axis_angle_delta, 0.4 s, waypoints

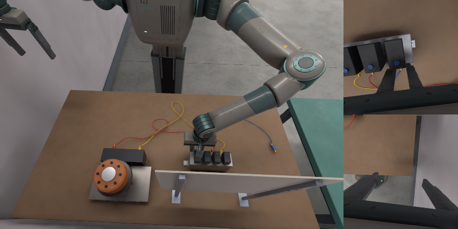R 371 -474 369, 0 0 -100, 0 -100 0, 128. L 567 245 50, 0 0 -100, 11 -99 0, 28. Base. Camera 846 167 817, -52 -8 -85, -16 99 1

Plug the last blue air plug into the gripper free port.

right position: 0.1 0.0 0.0; rotation: -0.76 -0.35 -0.55 0.1
left position: -0.7 0.1 1.3; rotation: -0.27 0.96 -0.05 0.2
base: 0.0 0.0 0.0
